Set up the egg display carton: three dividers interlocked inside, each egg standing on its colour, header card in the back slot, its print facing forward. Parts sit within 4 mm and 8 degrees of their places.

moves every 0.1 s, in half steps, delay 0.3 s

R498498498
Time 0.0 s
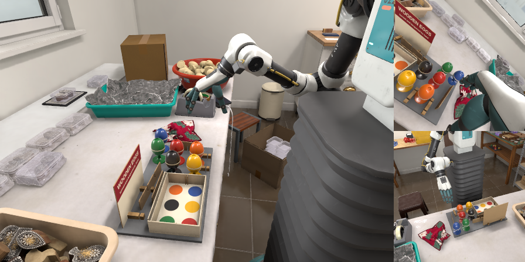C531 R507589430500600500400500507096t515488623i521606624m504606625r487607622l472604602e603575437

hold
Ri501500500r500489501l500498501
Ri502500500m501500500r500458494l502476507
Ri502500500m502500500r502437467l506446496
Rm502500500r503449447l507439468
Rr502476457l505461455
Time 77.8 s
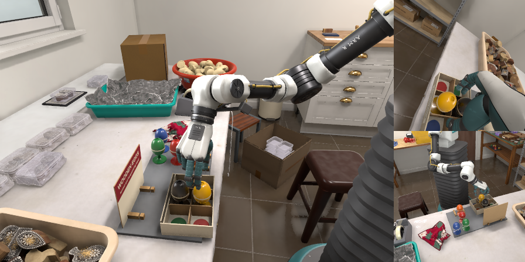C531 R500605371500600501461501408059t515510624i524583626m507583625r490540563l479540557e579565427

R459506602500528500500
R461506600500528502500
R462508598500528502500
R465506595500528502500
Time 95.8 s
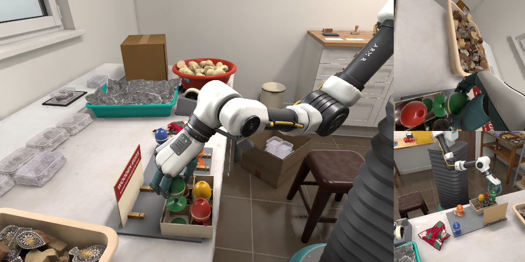C531 R486601352485597519423501436041t515518624i524573625m506574625r490542556l478542551e582573390

R502496498
hold
hold
R502500498
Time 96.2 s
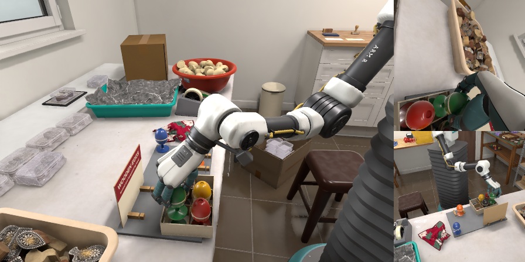C531 R486607352485597519423500436041t515518624i524573625m506574625r490542556l478542551e583573389

R502504498
R503508497
R502508498
R502508498
R502508500
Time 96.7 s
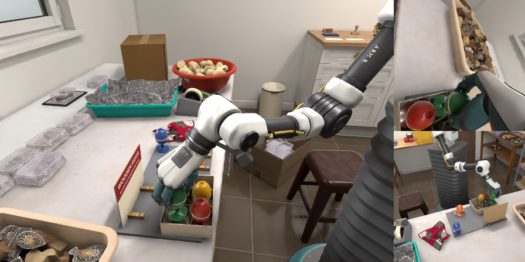C531 R486608352485597519423500436041t515518624i524573625m506574625r490542556l478542551e583574389

R502508500
R502508498
R504508499
R504508499
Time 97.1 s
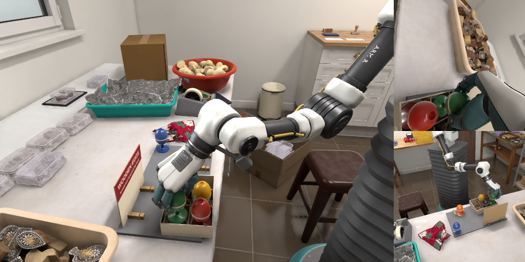C531 R486610352485597519423500436041t515518624i524573625m506574625r490542556l478542551e583574389

R502508500
R502508500
R502508500
R502508498
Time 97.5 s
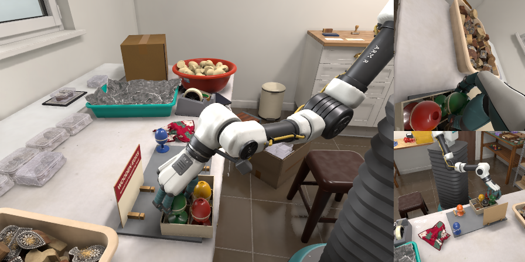C531 R486612352485597519423500436041t515518624i524573625m506574625r490542556l478542551e584574389

R502508498
R502508498
R502508500
R504508501
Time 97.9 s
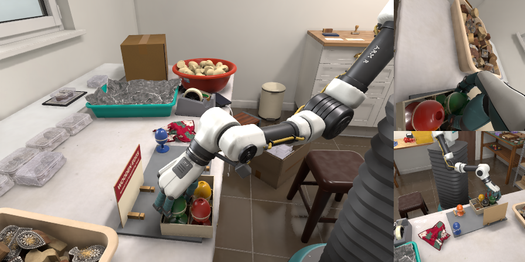C531 R486615352485597519423500436041t515518624i524573625m506574625r490542556l478542551e584574389

R504508501t502513498r500501500
R502508498
hold
R502496500
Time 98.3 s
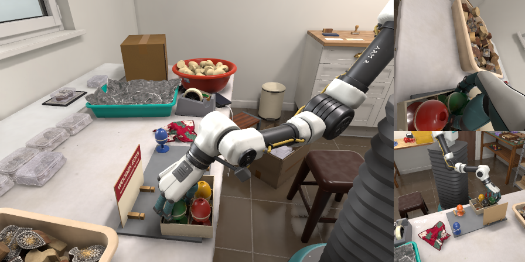C531 R486617352485597519423500436041t515518624i524573625m506574625r490542556l478542551e584574388

hold
R502496500
hold
hold
hold
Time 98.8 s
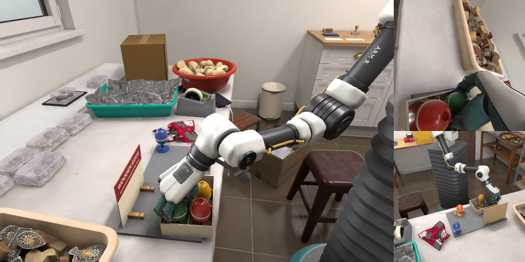C531 R486618352485597519423500436040t516518624i524573625m506573625r490543556l478542551e585574388

Rt500512498i499495499
R502494498t500505499i500498499m500497499
Rt500499500i500501500m500501500
R502488500t500497500i500503500m500503500
R502470500t500496500i500505500m500505500
R501448504t500492500i500510500m500509500r500498502l500499502
R498430518498504500500t499495500i500508500r500499504l500499503
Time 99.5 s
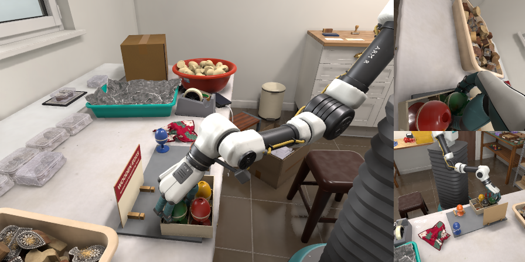C531 R486618352485597519423500436043t516516624i524574625m506574625r490543556l478542551e585574388

R493424539497508497500r500497505l501497504
R484438570495512497500t499500500m500501500r500499506l501499505
R478460598493516496500
R474482615493520496500r500501503l500501503
